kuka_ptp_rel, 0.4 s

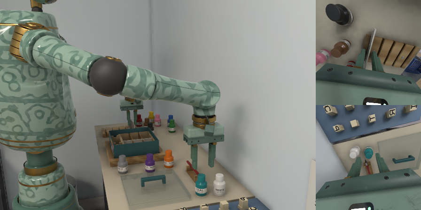R joints 74 53 -85 71 -125 89 -98, 517 -415 907, -1 -1 -100, -100 0 1, 42. L joints 49 48 -69 102 88 -99 -9, 415 248 848, 0 0 -100, -100 0 0, 20. Torso joints 389. Base. Camera 181 -1192 1299, 24 94 -24, 97 -25 -2

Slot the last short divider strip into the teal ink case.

L: PTP_REL {A1 -0.08, A2 0.05, A3 0.00, A4 -0.10, A5 -0.02, A6 0.11, A7 0.31}
L: GRIP(0.0)
